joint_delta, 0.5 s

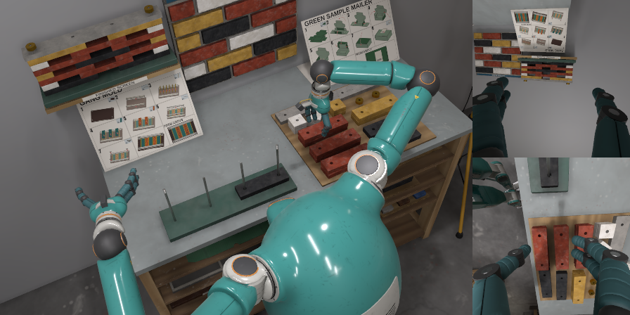R joints 104 106 -75 125 114 -92 61, 327 -352 229, 1 1 -100, 95 -30 1, 64, tips 0 -41 145, 12 40 147, -12 40 146. L joints 94 131 -62 125 -51 26 83, 433 348 460, 88 -41 -24, 42 91 0, 126, tips 0 75 145, 12 -74 147, -12 -74 147. Torso joints 475. Base. Camera -426 519 1421, 54 -37 -76, -65 -75 -10

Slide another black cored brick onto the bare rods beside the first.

R426711383478436585218501t500500500i500500500m500500500 L496498500500497498503500 T501
